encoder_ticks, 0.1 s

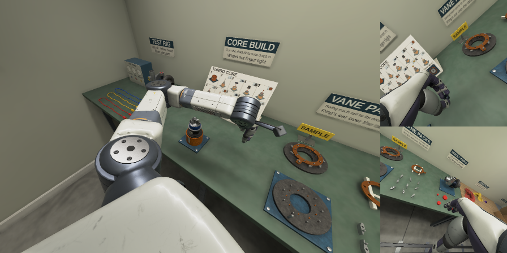R joints -43 72 88 114 90 -98 7, 343 -523 1175, 0 0 -100, 100 0 0, 96, tips 15 -12 123, 21 106 124, 4 106 125, -13 107 122, -28 104 102. L joints 76 62 -76 128 50 -88 78, 499 244 1001, 0 0 -100, -97 -24 0, 6, tips 14 -34 124, 24 -57 126, 6 -54 125, -10 -41 58, -22 -41 52. Torso joints 704. Base. Head 57 43. Camera 95 69 1421, 40 61 -69, 84 -54 0
1562,2871,3050,3349,3077,928,2124,96,15,-12,123,21,106,124,4,106,125,-13,107,122,-28,104,102,2915,2751,1185,3507,2614,1046,2941,6,14,-34,124,24,-57,126,6,-54,125,-10,-41,58,-22,-41,52,704,0,0,2048,2696,2541

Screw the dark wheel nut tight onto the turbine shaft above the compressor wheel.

1562,2871,3050,3349,3076,928,2125,96,15,-12,123,21,106,124,4,106,125,-13,107,122,-28,104,102,2958,2808,1199,3547,2661,955,3030,0,16,-45,121,23,-51,124,5,-50,123,-10,-41,57,-21,-41,51,704,0,0,2048,2695,2541
